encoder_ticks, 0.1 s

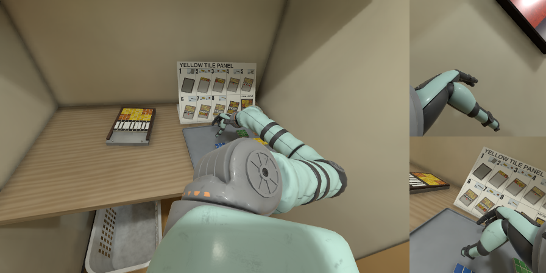R joints -54 32 57 104 87 -48 34, 90 -685 914, 42 8 -91, 42 -90 11, 39, tips 12 4 105, 13 74 106, 5 37 62. L joints -31 21 -2 130 35 19 57, 347 285 990, 79 -59 17, -55 -80 -25, 81, tips 13 10 103, 18 -89 104, 3 -89 105. Torso joints 267. Base. Head -78 41. Camera 58 -84 1401, 9 -74 -67, -97 -21 10
1439,2416,2696,3237,3043,1498,2433,39,12,4,105,13,74,106,5,37,62,1693,2282,2024,3523,2448,2269,2694,81,13,10,103,18,-89,104,3,-89,105,267,0,0,2048,1161,2514

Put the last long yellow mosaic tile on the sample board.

1456,2374,2767,3175,3148,1398,2305,39,12,4,105,13,75,106,5,37,62,1694,2283,2023,3520,2446,2271,2693,81,13,10,103,18,-89,104,3,-89,105,268,0,0,2048,1162,2515
